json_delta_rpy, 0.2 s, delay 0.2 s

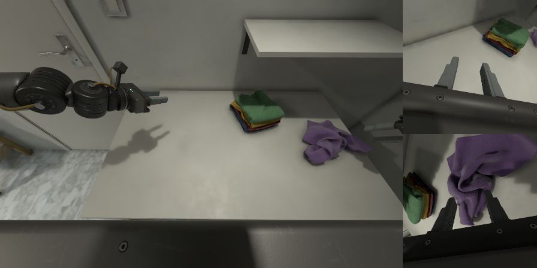R 428 -628 144, 48 28 -83, -45 -73 -51, 50. L 537 149 227, 62 -63 -47, -71 -70 0, 39. Base. Head 0 54. Camera 123 0 573, 58 0 -81, 0 -100 0

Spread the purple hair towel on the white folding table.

{"right": {"position": {"x": -13.6, "y": -36.8, "z": -15.0}, "rotation": {"roll": 4.4, "pitch": -1.0, "yaw": -6.1}}}
